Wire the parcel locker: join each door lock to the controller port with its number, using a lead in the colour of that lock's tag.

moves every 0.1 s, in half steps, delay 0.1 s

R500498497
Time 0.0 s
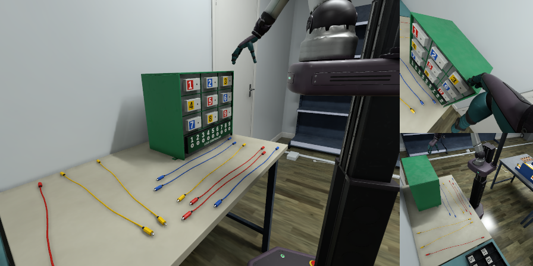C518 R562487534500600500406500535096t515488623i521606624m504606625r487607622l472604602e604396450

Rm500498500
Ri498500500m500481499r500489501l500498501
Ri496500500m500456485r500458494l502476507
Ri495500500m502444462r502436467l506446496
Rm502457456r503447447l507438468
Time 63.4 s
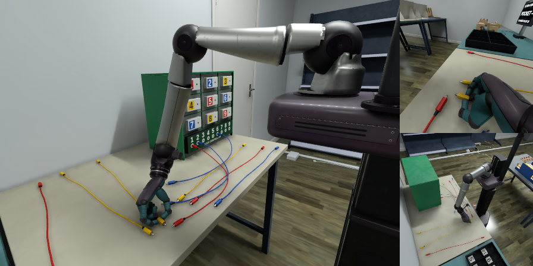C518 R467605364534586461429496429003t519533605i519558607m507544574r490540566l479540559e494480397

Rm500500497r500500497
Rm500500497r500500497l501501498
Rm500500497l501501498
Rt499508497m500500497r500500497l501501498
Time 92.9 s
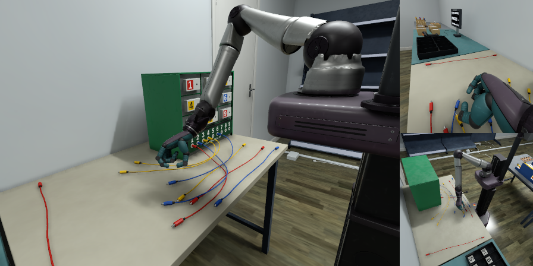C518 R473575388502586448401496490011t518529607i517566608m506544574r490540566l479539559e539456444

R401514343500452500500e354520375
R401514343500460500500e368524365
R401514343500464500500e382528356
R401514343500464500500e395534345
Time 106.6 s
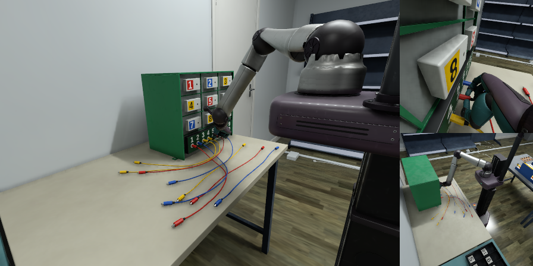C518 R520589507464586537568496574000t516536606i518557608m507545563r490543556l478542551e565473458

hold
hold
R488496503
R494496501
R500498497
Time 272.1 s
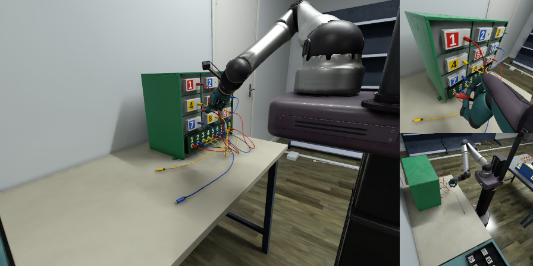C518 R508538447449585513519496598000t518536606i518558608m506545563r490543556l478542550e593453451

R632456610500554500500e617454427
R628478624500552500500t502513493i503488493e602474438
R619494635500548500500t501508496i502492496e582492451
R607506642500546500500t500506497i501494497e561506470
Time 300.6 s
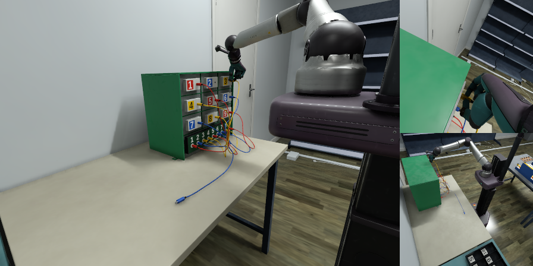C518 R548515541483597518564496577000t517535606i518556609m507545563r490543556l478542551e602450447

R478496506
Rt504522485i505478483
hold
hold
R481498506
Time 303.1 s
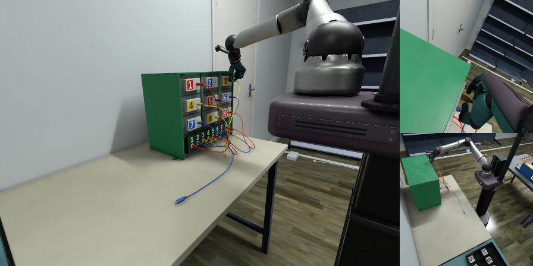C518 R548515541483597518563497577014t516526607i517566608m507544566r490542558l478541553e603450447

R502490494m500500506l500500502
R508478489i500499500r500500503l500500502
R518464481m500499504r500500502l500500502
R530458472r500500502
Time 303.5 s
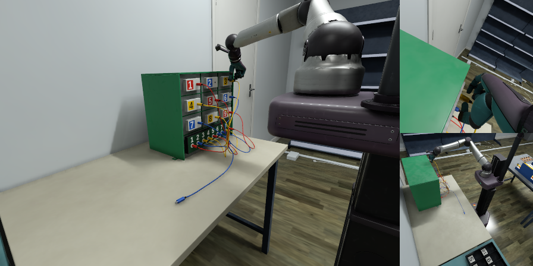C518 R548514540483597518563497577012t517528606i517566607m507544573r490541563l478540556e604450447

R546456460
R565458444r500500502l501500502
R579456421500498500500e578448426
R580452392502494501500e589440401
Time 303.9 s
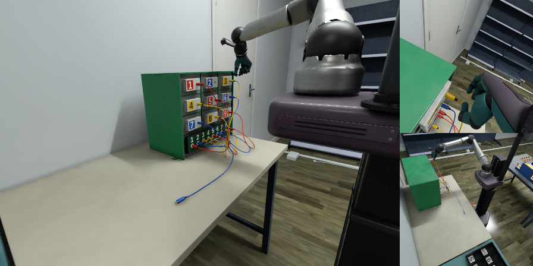C518 R556507534483597518563496577012t517528606i517566607m507543574r490540566l479539559e610444441

R555456369502488504500e586438387
R509468351504480508500e569442387
R459482345506472509500e549452402
R425492345506468509500e533460420
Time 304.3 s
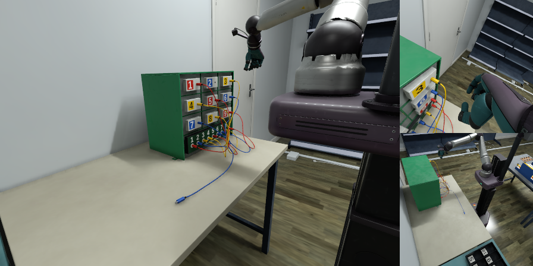C518 R563500514479596519558496582012t517528606i517566607m507543574r490541566l479539559e623434424

R408498347505466511500e521470436
R401500350503466512500e515476449
R398500350505466514500e512484459
R398500350505466514500
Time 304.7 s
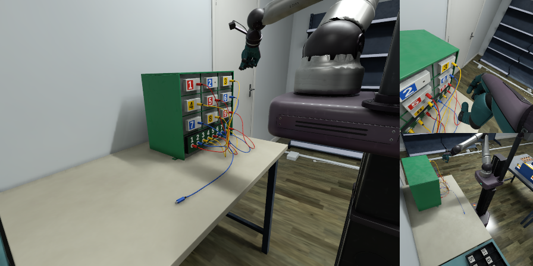C518 R549500490470594518542496591012t517528606i517566607m507543574r490541566l479539559e627428412

R397500349505466514500
R398500350502466514500
R398502350502464514500
R400506351499464514500
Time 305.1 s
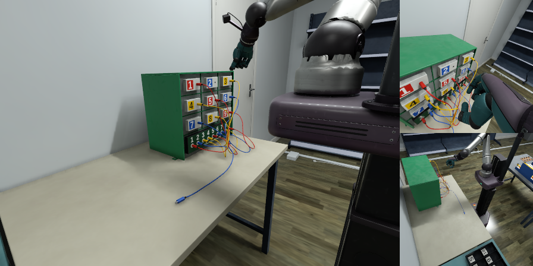C518 R532500466461591514525496597012t517528606i517566607m507543574r490541566l479539559e628426408

R402516353501462513500
R405532355501462513500
R410556361499460512500
R417580369499458509500
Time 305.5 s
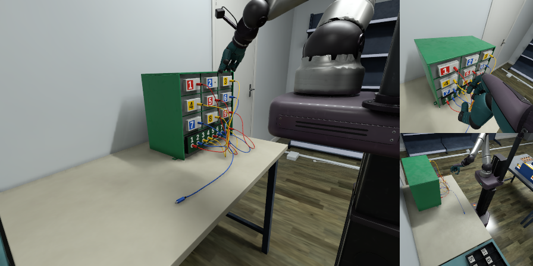C518 R516503442453588507506496600012t517528606i517566607m507543574r490541566l479539559e623424411

R428602381497458508500e374498589
R440618395498458506500e357530619
R449630407498460503500e346576645
R456642414499460502500e339620655
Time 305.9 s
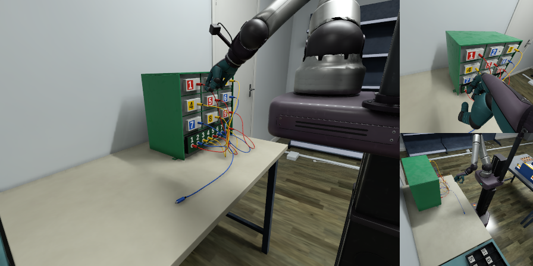C518 R504519423449586495483496598012t517528606i517566607m507543574r490541566l479539559e604423424

R458650418500460500500e337658647
R461656420500460500500e345680623
R464658420500460500500e357690592
R467658419500460500500e372688561
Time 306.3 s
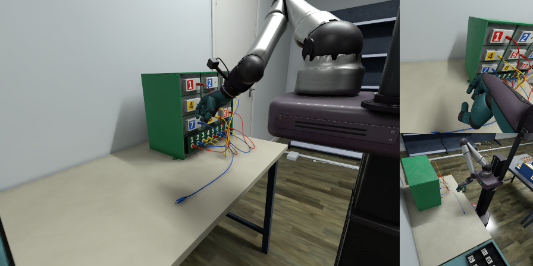C518 R497543410451586483462497592012t517528606i517566607m507543574r490541566l479539560e579445449

R467654422500462500500e388676535
R468648425502464501500e403658519
R470638432502468501500e414636502
R477626444500472500500e434618492
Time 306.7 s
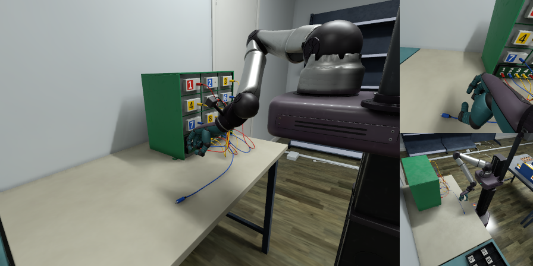C518 R491568398456585473443497582012t517528606i517566607m507543574r490541566l479539560e560474457

R480610456501480498500e451600489
R485594469501488498500e463586486
R488580479500492500500
R492562487
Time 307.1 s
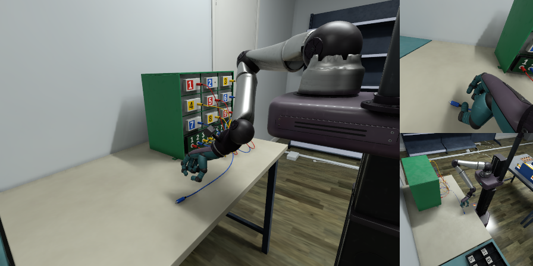C518 R487586390459586469435496576012t517528606i517566607m507543574r490541566l479539560e550492456

R496544492
R500524497
R501510498
hold
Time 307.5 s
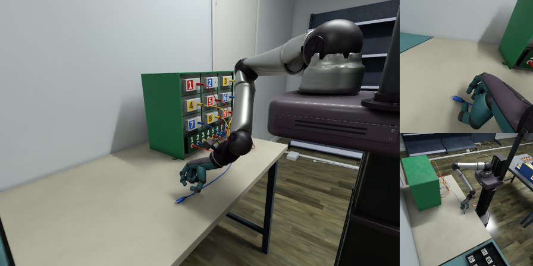C518 R486594389459586468433497575012t517528606i517566607m507543574r490541566l479539560e548499454

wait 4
R502498501
R500500503
hold
R502500501
hold
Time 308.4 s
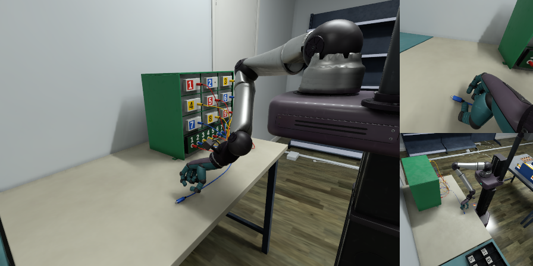C518 R486594389459586468433497575012t517528606i517566607m507543574r490541566l479539560e548500454

hold
R492508497500502500500
R481520492
R473530490500504500500
R471536489
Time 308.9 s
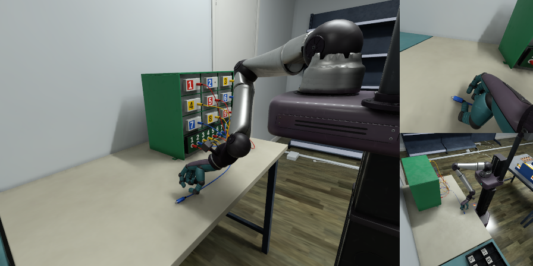C518 R485596389459586468434497575012t517528606i517566607m507543574r490541566l479539560e547501454

R477536491
R487536493
R495530496
R498524499
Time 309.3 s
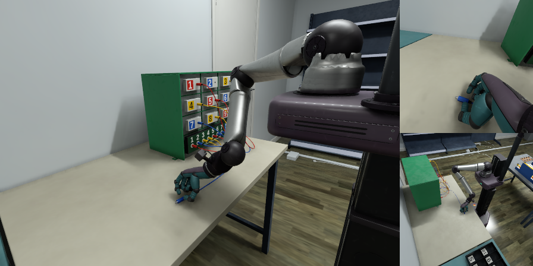C518 R481602388459586469435497576012t517528606i517566607m507543574r490541566l479539560e543506451

R500518500
R500516500
hold
Rt500500501
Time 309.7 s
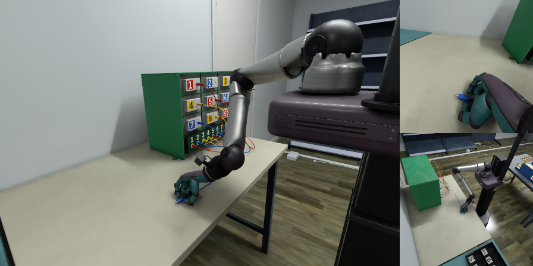C518 R481605388459585468435497576011t518529605i517566607m507543574r490541566l479539560e543509450

hold
Rt499504502i500495501
hold
hold
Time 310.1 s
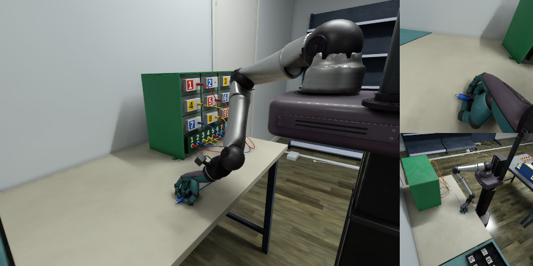C518 R481605388459585468435497576009t519530606i518564608m507543574r490541566l479539560e543509450

Ri501495500
Rt499502501i501495500
Ri501495500
Rt499500501
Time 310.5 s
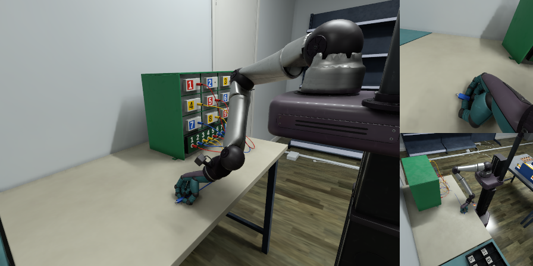C518 R481605388459586468435497576003t519533606i519558608m507543574r490541566l479539560e543509450

Rt499502499i500496498m500500499r500500499
Rt499506497i501493496m500500497r500500497l500500497
Rt499510496i501490495
Ri502491496m500500497r500500497
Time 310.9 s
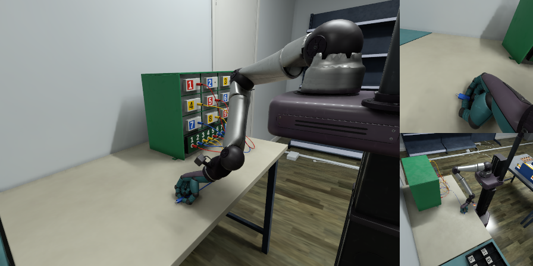C518 R480605388459586468435497576001t519534605i519557607m507543572r490541565l479539558e543509450

Rm500500497r500500497l501501498
Rm500500497l501501498
R503504500m500500497r500500497l501501498
Rm500500497r500500497l500500498
hold
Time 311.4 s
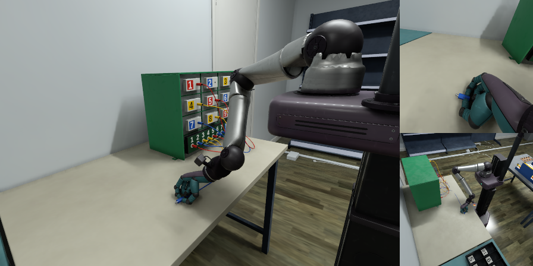C518 R481605388459586468435497576001t519535605i520557608m507543568r490541561l479540555e543509450

Rm500500497r500501497l500500498
R503498500t500512494i502487492m500500497l500501498
R503484500t500514493i502486491
R503470500t501515492i503485491m500501498r499501498l500501499e505484506
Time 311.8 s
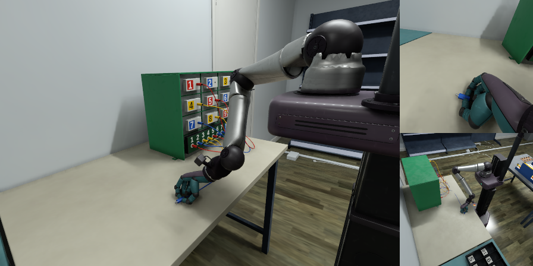C518 R481605388459586469435497576000t519535605i519556607m507543564r491541557l479541552e543509450

R501456498t501513494i503487493l500501499e506474509
R504442501500502500500t500508496i502491495r499501499e509462514
R508422506500504500500t500507497i502493496m500501499r500501499e509444514
R521404522500514500500e528434523
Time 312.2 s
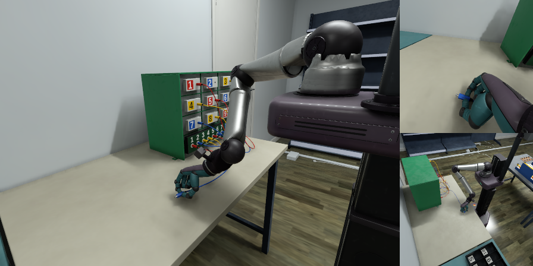C518 R481598388459586469435497576001t518534606i519556608m507544563r490542556l478542551e544505451

R542390548500528500500
R565386574500542500500
R581386593502552501500t501509496i501491495
R590390604502558501500t501510495i501490494e611426528
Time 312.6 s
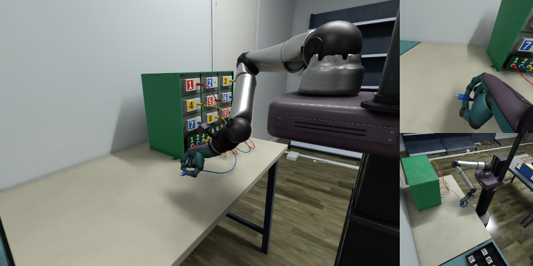C518 R487580396455586476448497585002t518534606i520556608m507545562r490543556l478542551e550494455

R594392609500562500500t501512494i501488493e624424520
R595392611500564500500t502513493i501487492e629416512
R594392612500564500500t502515492i502486491e634408498
R593396614501562498500t502516491i503486491e641396486
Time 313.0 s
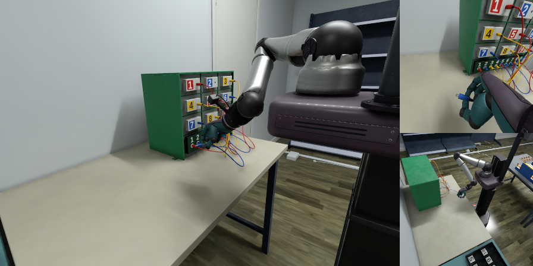C518 R502563414449586492480497598001t518534606i519556608m507545562r490543556l478542551e569481459

R592400618500560500500e649390464
R591404623500558500500e656386445
R589408626502556501500e653388428
R588412628501552498500t501511494i502489494e645396412
